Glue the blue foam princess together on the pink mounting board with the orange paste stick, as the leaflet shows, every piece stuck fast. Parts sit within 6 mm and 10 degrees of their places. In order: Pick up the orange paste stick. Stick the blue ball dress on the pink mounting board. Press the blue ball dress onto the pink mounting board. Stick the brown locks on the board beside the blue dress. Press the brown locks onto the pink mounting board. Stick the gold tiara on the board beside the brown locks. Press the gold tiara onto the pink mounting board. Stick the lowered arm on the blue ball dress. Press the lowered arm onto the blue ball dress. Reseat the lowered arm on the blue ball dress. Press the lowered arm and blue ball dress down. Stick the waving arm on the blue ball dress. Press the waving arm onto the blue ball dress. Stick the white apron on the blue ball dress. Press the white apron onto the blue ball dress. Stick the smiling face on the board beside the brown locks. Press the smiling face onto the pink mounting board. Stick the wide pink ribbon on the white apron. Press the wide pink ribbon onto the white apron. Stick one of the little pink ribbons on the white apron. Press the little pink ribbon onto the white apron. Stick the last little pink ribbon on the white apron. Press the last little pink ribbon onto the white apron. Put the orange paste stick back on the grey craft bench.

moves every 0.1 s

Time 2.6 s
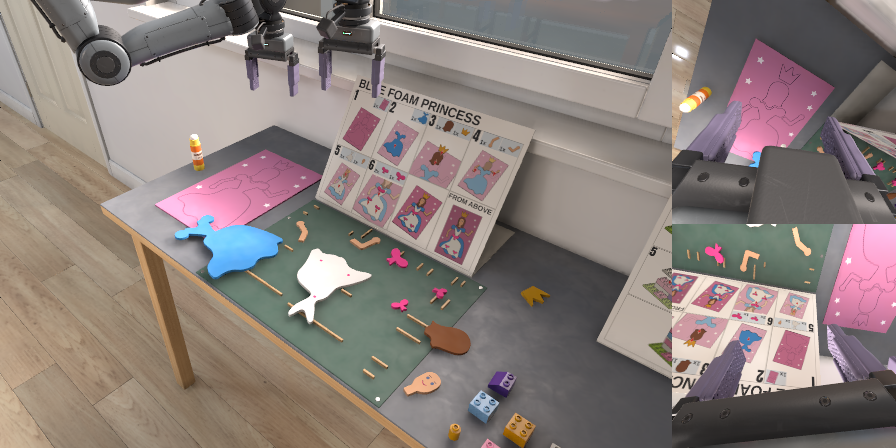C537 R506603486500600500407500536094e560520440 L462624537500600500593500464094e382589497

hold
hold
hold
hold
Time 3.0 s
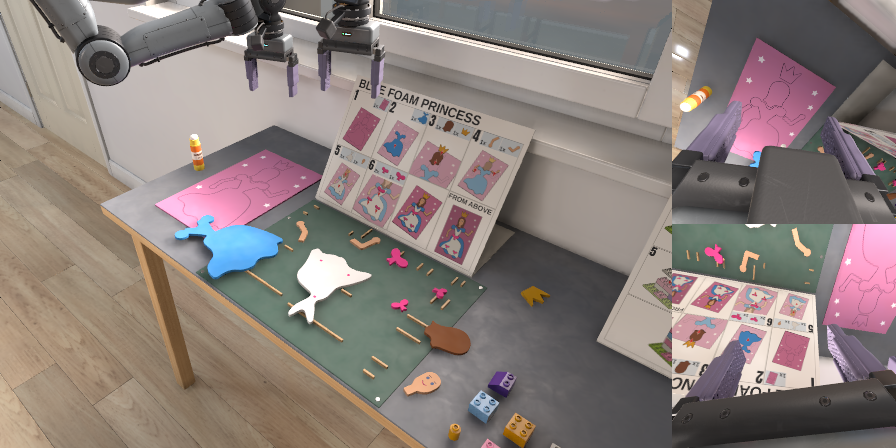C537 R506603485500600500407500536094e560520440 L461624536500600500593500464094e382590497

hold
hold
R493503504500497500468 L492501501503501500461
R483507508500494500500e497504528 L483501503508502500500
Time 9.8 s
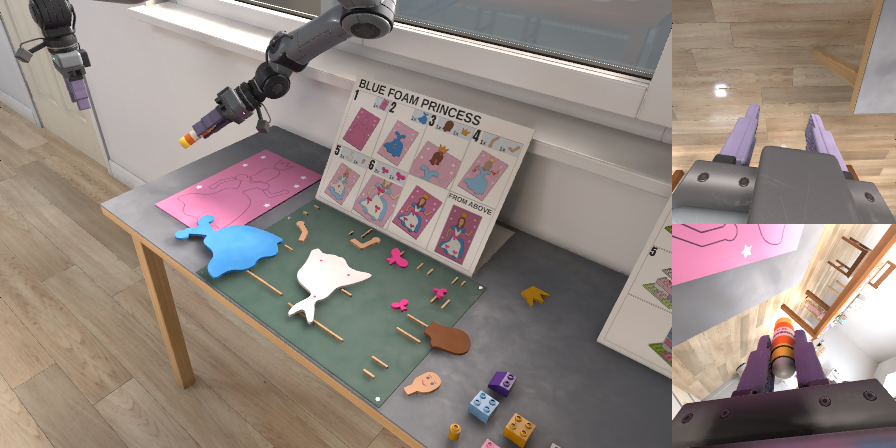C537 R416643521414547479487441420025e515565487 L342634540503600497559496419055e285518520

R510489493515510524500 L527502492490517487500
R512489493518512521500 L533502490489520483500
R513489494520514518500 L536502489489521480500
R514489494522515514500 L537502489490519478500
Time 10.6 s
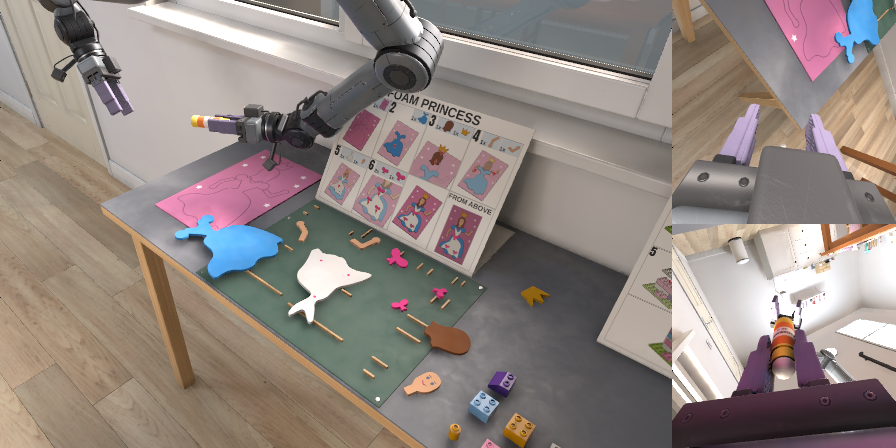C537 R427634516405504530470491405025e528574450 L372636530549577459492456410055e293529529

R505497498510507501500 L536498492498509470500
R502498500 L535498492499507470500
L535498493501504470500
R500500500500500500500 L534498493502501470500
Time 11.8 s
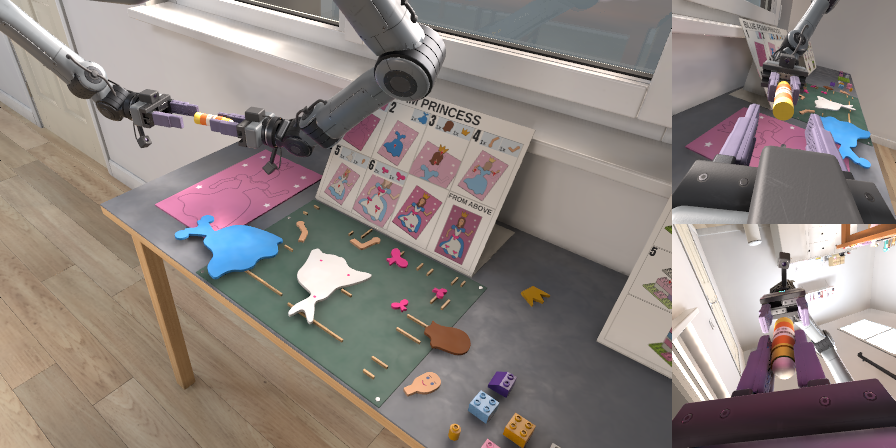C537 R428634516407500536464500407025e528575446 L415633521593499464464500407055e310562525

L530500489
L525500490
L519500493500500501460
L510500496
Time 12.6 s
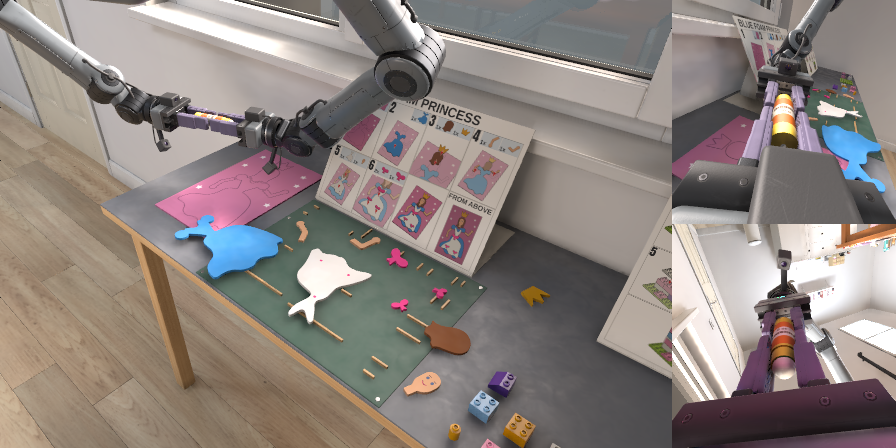C537 R428634515407500536464500407025e528575446 L426633516593500464464500407026e315567524

hold
hold
hold
hold
R500500500500500500526
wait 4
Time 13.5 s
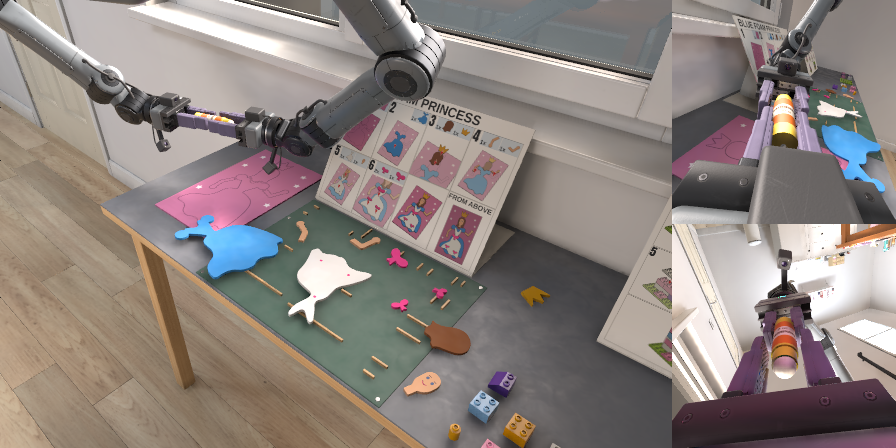C537 R429634516407500536464500407045e528575446 L426634516593500464464499407026e315567524

hold
R500500500
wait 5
R504500498 L496500502
R512500496 L490500504
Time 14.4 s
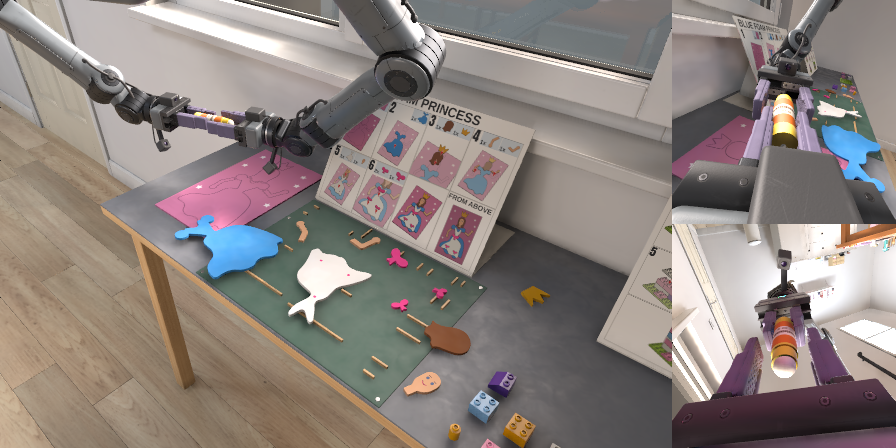C537 R429634515407500536464500407051e528575446 L426634517593500464464500407026e315566524

R518500492500500500504 L483501508499500504500e491488505
R522502488499499499500 L477502511496501512500
R515505483496495496500 L474503513494502520500
R502508478490489492500e515484512 L475505515494502525500
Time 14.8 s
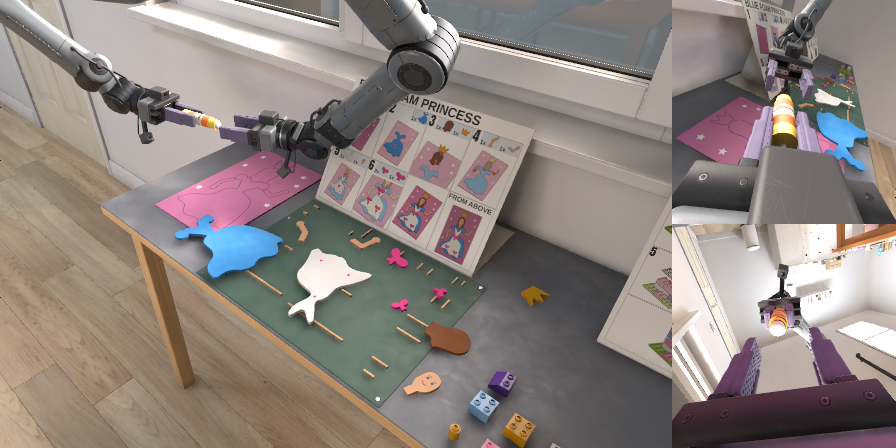C537 R437634511406502534466499406055e534571443 L418634520592510463464491407026e309558527

R490511474487484488500 L475505515495502528500
R486513470487480484500 L474505515496501530500
R485514467489477481500 L473505515498501530500
R486514466492476480500 L472505516500501530500
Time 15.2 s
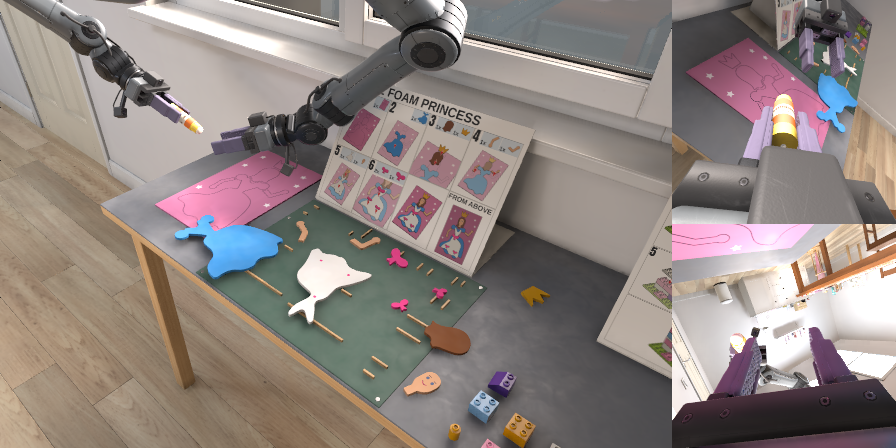C537 R432640497404529503492484402055e537565455 L405637527577549460473469409026e303546532

R487514468496476480500 L472505517503501530500
R488514469500476480500 L472505517505501529500
R489513470503475480500 L471504517508500528500
R490512471505475480500 L471503518511500528500
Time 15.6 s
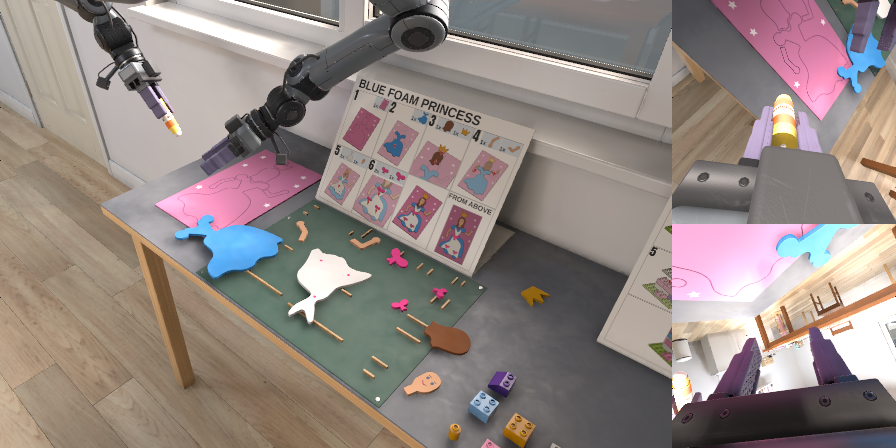C537 R427646483422555471522481404055e532562471 L393639535548580465487467407026e303539536

R492513473508476481500 L471503519513499527500
R492512475510476482500 L471503519516499525500e510495512
R493511476512476483500e465499538 L474503518517500523500
R492511478514476484500 L477502517517500519500
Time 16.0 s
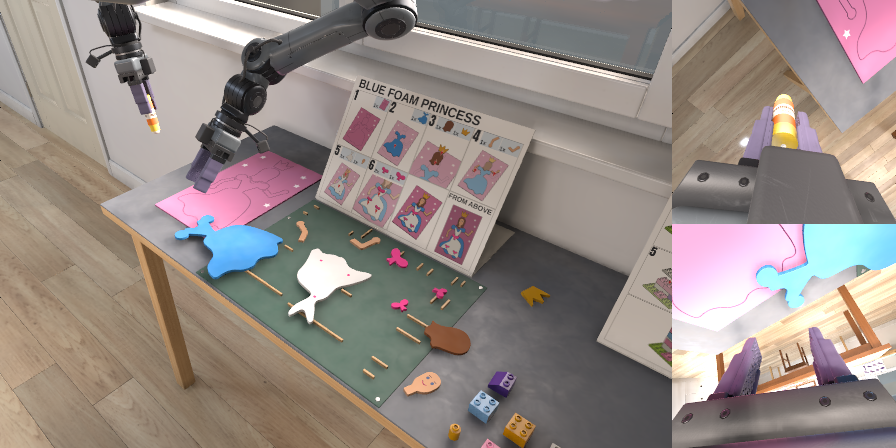C537 R423651472453578458550484415055e520562486 L380640543514598486498486401026e306536541

R493510480516477486500 L484507512513501513500
R492509481518478488500 L490515506508501508500
R492510481519478489500 L496519503504500504500
R491509481519478490500 L499518501
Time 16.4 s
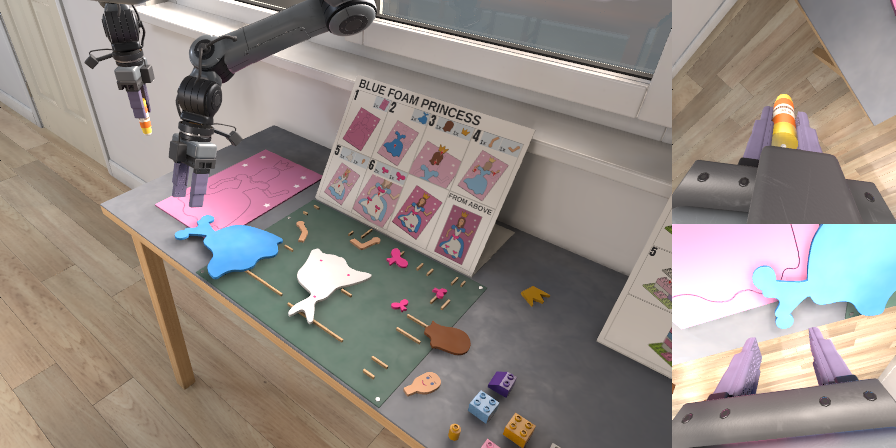C537 R420655465479592468572492431055e501565496 L375644547501600500498500400026e310540542

R491508484519478492500 L500513500
R492507487519480493500e453512498
R494505490516483495500e464516490 L501501500
R494503493511489497500e475512491
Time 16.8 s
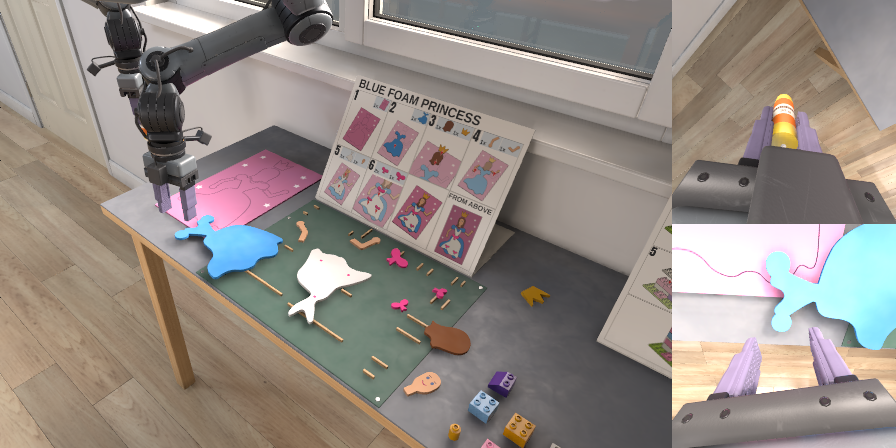C537 R417659458497600492589499455055e481570496 L375649547500600500498500400026e310541542

R497502496506494498500
R499501499503497499500
hold
hold
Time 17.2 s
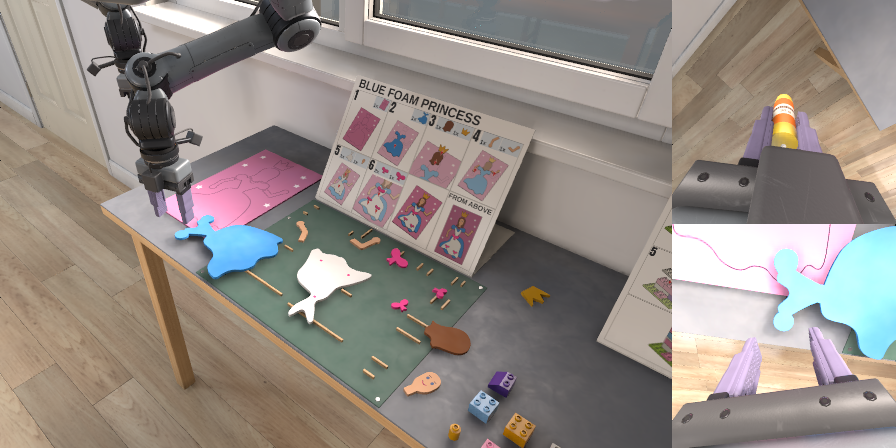C537 R416659457500600500593500463055e477571495 L375649547500600500498500400026e310541542

R501505499499501500486e505503496
R500512499e510508491
R500520499498500501500e516512484
R501525499498500502500e519514481
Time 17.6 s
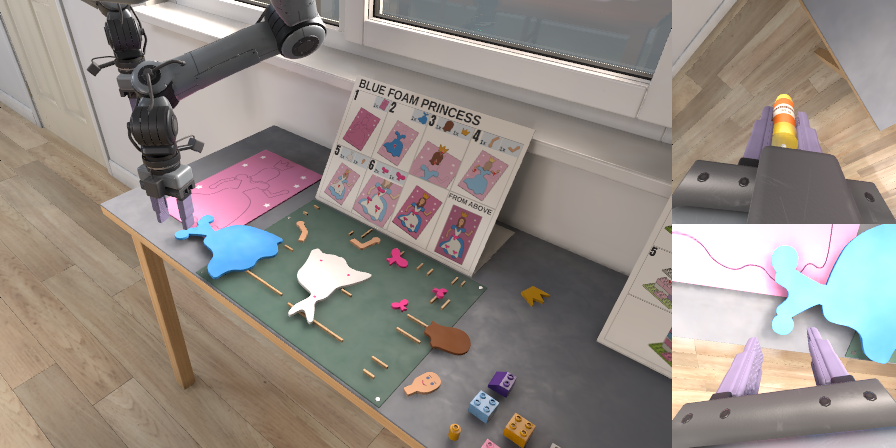C537 R415664456500600498593500463044e480574491 L375649547500600500498500400026e310541542

R501522500e514509487
R501515500499500501500e506504494
R499510500e503503495
R500508500e504504494
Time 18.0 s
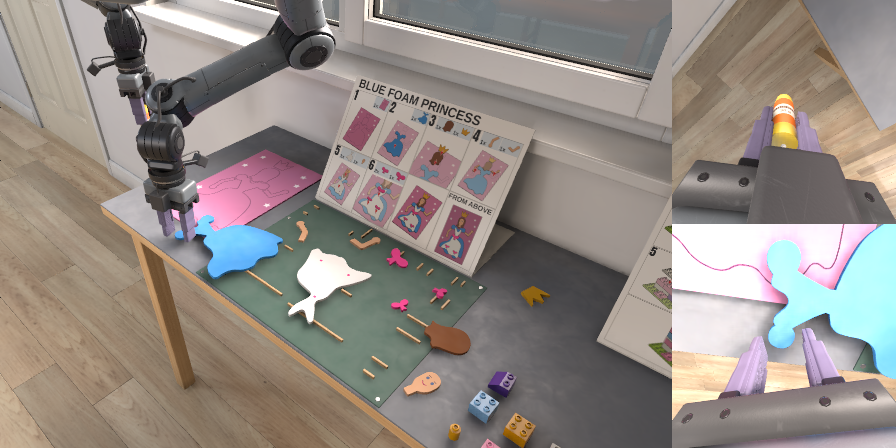C537 R416672456498600496593500463041e484578487 L375649547500600500498500400026e310541542

R500505500
hold
hold
hold
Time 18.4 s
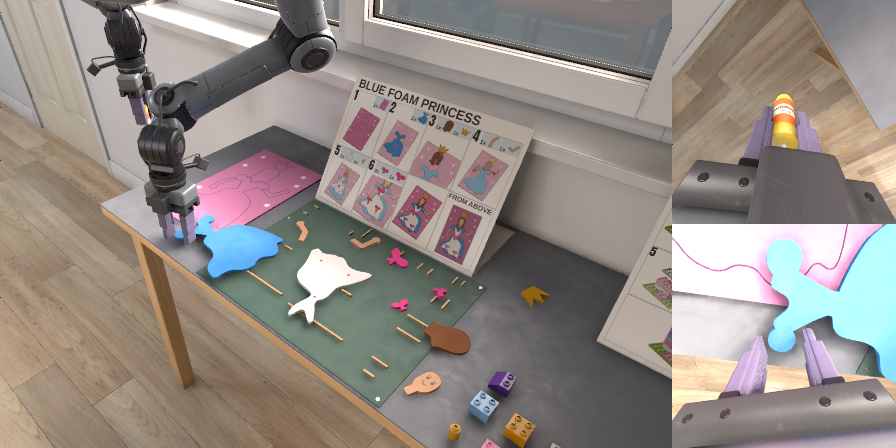C537 R416673456498600497593500463041e484578486 L375649547500600500498500400026e310541542

R500500499500501500476
hold
R500500500500500500500
hold
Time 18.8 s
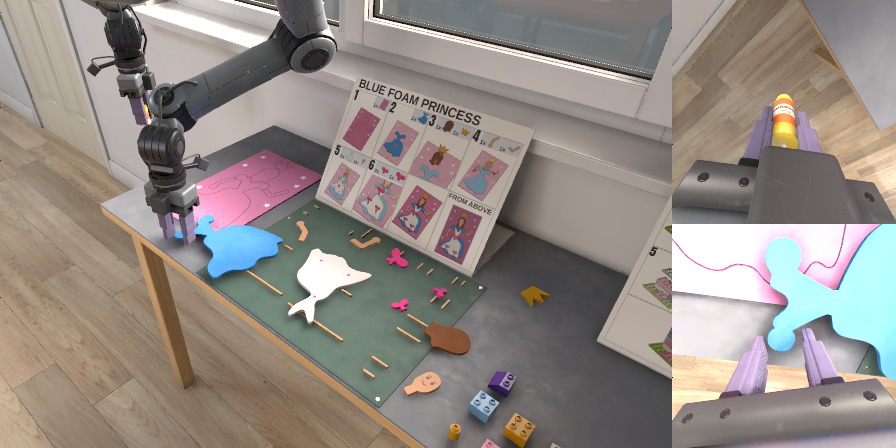C537 R416673456498600497592500462033e485578486 L375649547500600500498500400026e310541542

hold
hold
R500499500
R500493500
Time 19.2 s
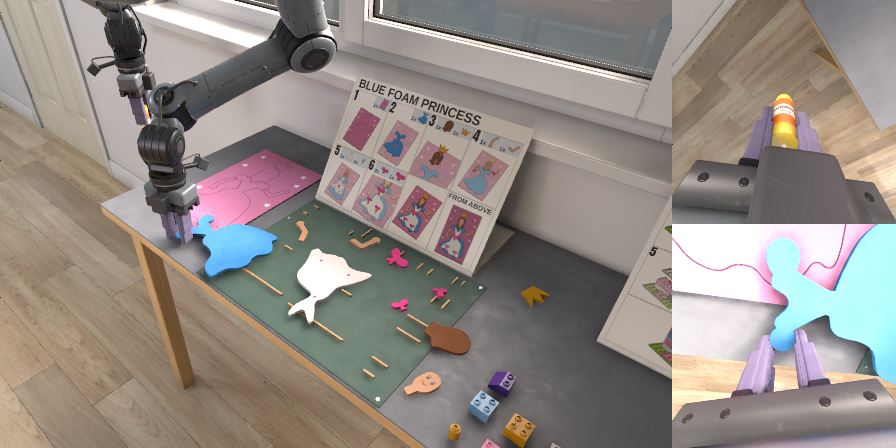C537 R416673456498600497593500462026e485578486 L375649547500600500498500400026e310541542

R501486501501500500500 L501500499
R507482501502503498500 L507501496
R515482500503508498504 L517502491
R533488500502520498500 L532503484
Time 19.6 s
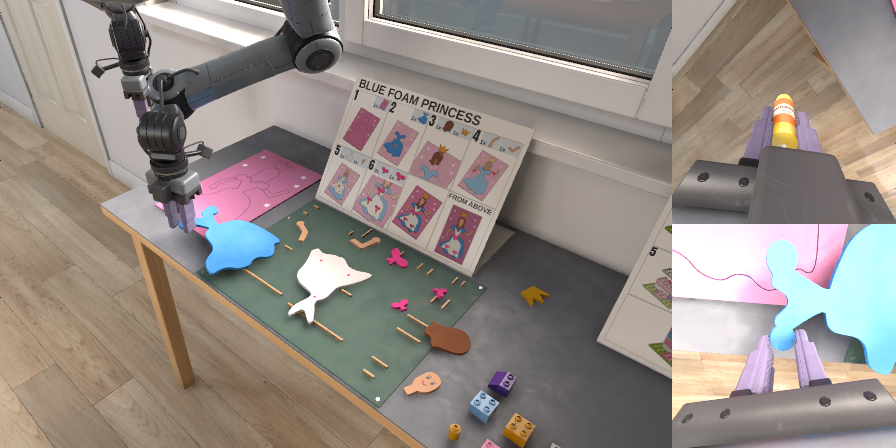C537 R420665456499600500589501454027e488578485 L379649545500600500498500400026e313543543

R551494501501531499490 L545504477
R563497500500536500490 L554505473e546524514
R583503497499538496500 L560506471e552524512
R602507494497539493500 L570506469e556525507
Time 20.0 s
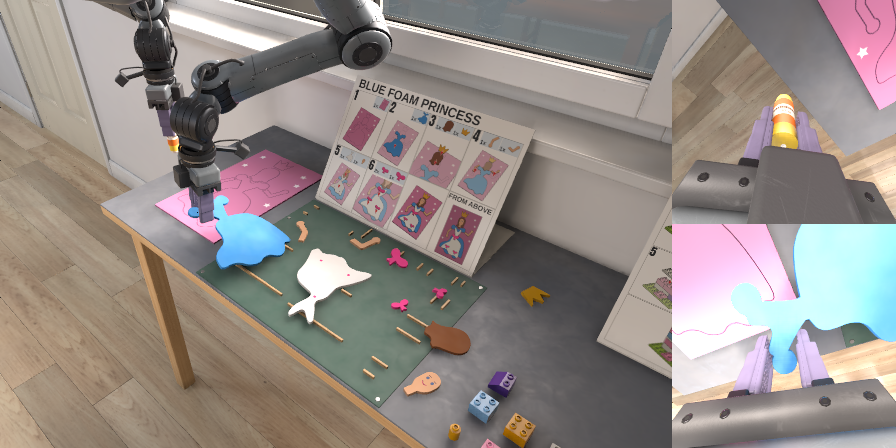C537 R429660458489599501558507419030e513573478 L399651533500600500498500400026e331553548

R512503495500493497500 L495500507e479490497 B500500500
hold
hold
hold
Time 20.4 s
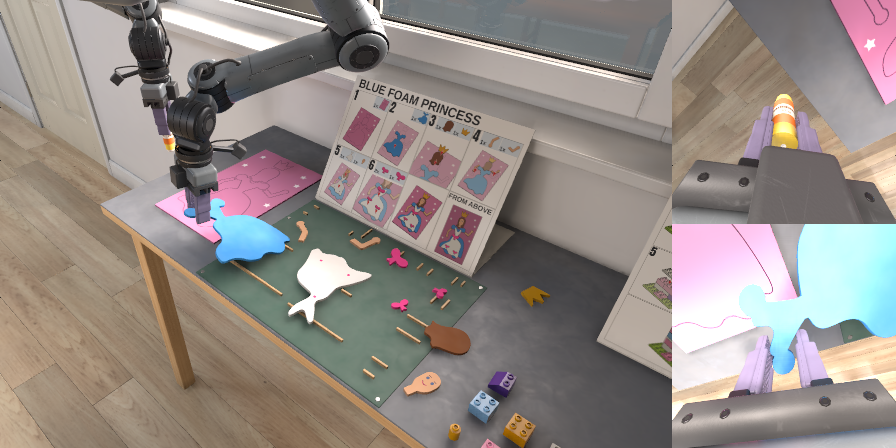C537 R428659457489599500560507420028e510575479 L392651537500600500498500400026e326551547

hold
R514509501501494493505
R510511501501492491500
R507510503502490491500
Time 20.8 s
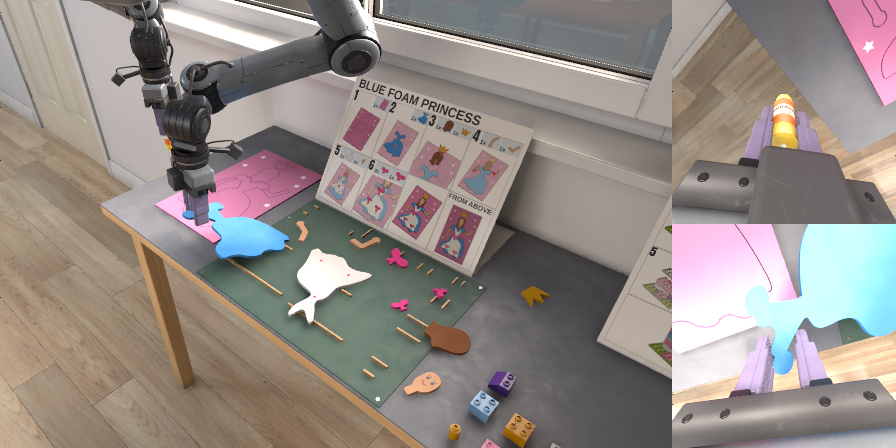C537 R427661457493600499562504421028e506577478 L392651537500600500498500400026e326551547

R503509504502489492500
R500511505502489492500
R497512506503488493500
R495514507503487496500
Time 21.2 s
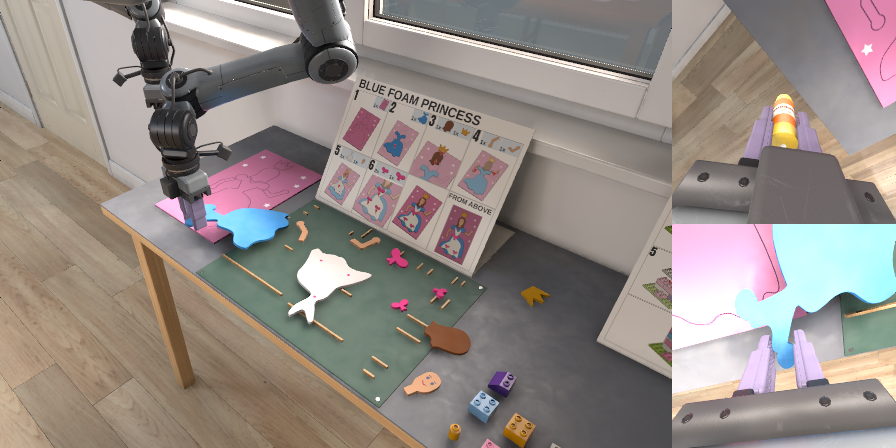C537 R425665458502600500571499429024e495581479 L393651537500600500498500400026e326551547

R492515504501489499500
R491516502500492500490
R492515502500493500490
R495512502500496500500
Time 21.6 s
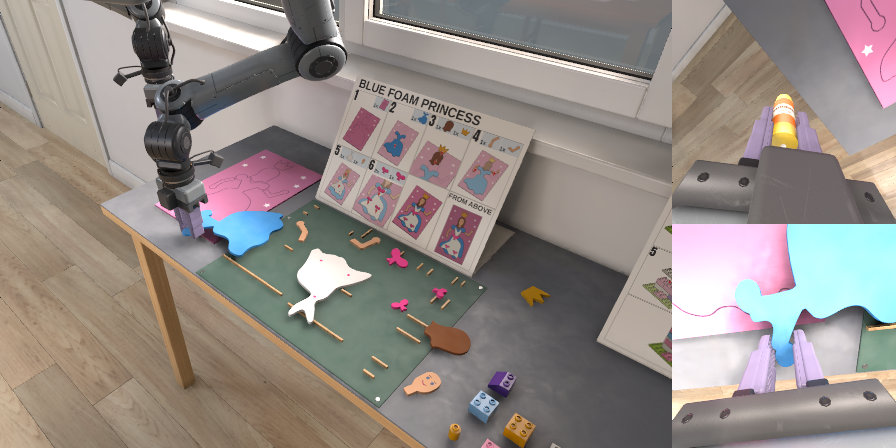C537 R422672459504600502580498441024e490580482 L393651537500600500498500400026e326551547

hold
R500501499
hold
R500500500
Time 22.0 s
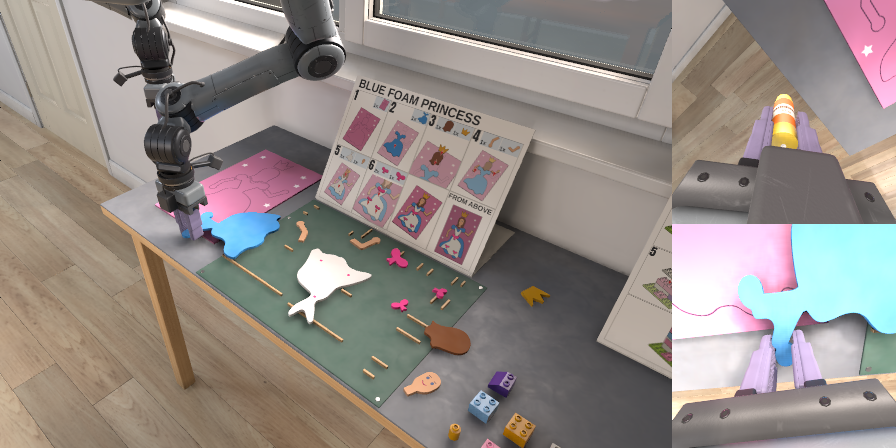C537 R421673459503600502581498441021e489580482 L393651537500600500498500400026e326551547

R499500500500500500497
R499502499499500502500
R498503498498500503527
R499502499
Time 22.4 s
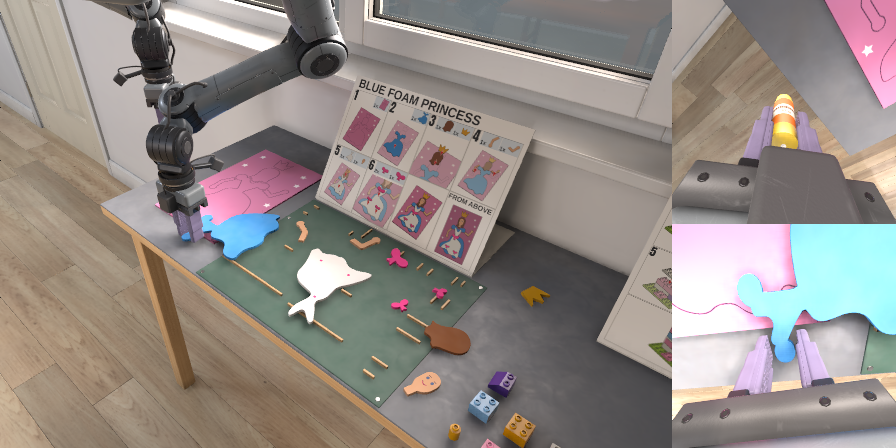C537 R421674459501600500581499441030e490580482 L393651537500600500498500400026e326551547

hold
R499500500500500501500
R500500500
hold
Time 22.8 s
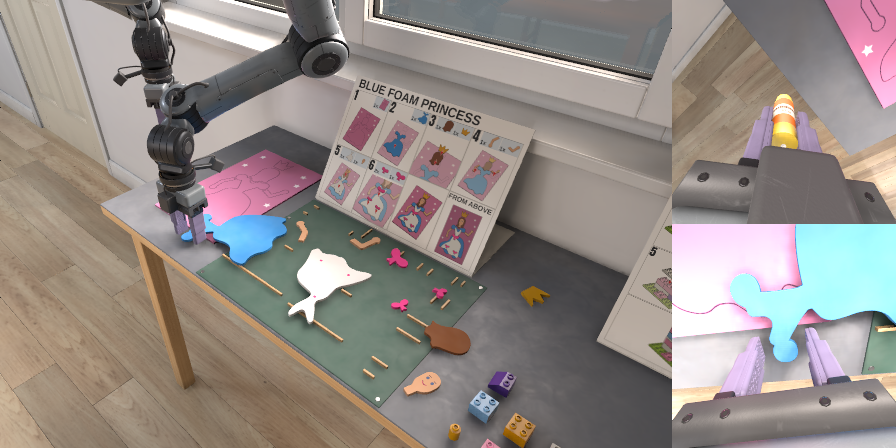C537 R421674459500600500581500441047e490579483 L393651537500600500498500400026e326551547

hold
R500499500
R500493500
R500487500500498500494
R499487498500487500500
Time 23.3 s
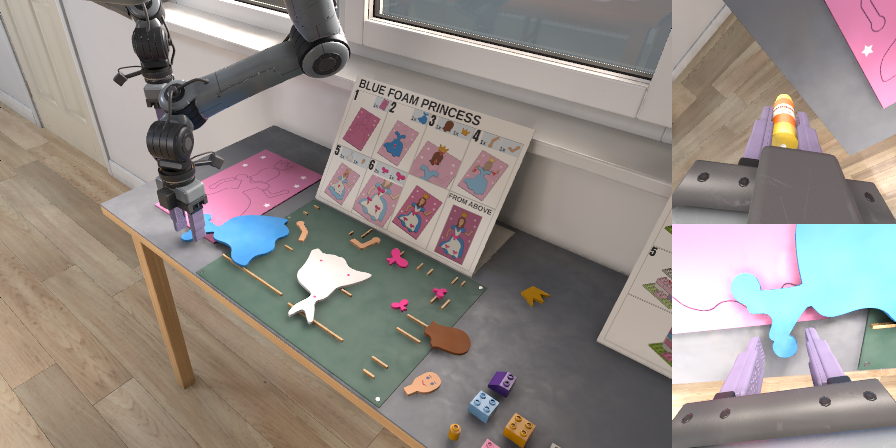C537 R421671459500600500581500442047e491579483 L393651537500600500498500400026e326551547

R498489495500475500500
R497492494500469500500
R497496494500469500500e487494511
R498500495500477499500e494500501
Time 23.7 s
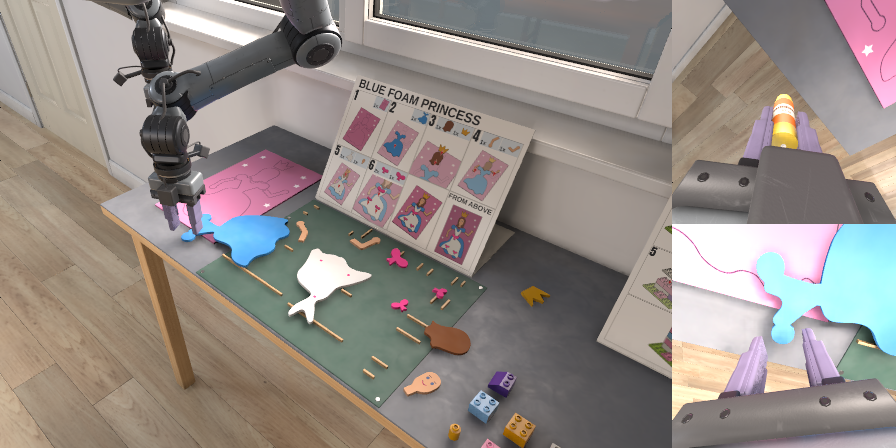C537 R420667457500600500598500481041e486576488 L393651537500600500498500400026e326551547

R499504497500486499500e498503496
R500510498e503505493
R500514499e506507490
R500514500e504505492
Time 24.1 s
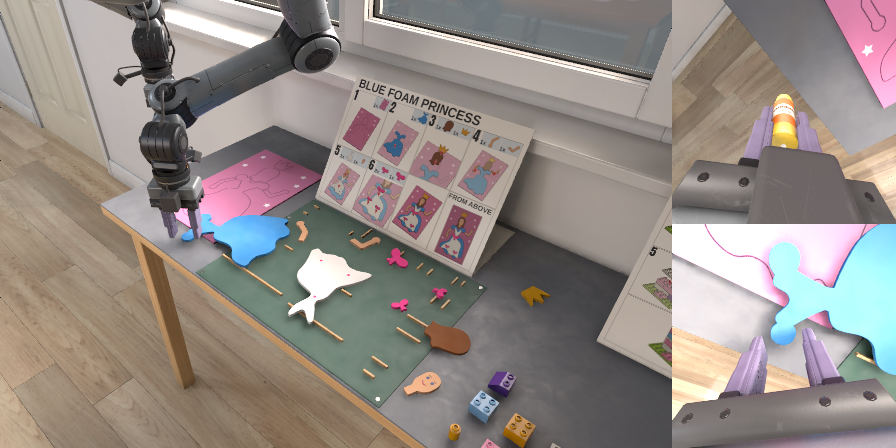C537 R419670456500600500600500493041e487579485 L393651537500600500498500400026e326551547

R500511500
hold
hold
R500500500
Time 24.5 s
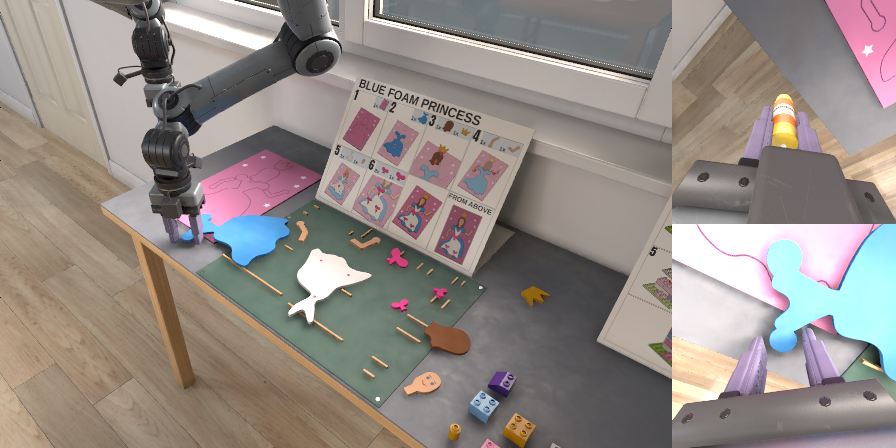C537 R419674456500600500600500493041e487579484 L393651537500600500498500400026e326551547

hold
R500500500500500500476
hold
hold
hold
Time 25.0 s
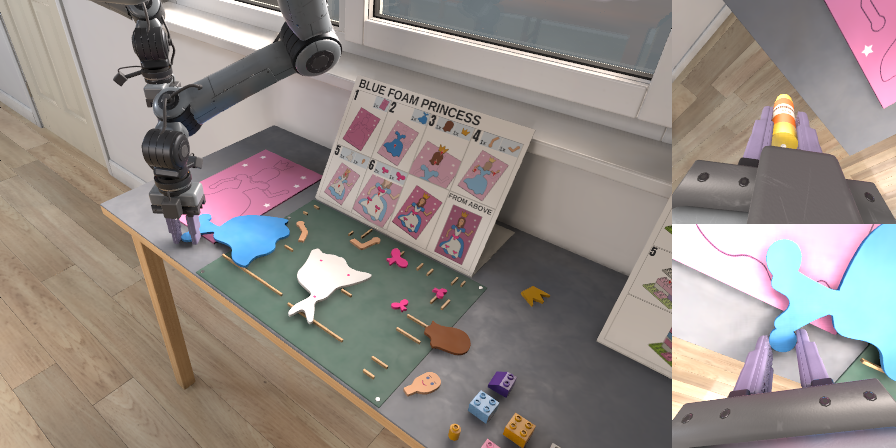C537 R420674456500600500600500493028e487579484 L393651537500600500498500400026e326551547

hold
hold
R500499500
R500495500
R500489500
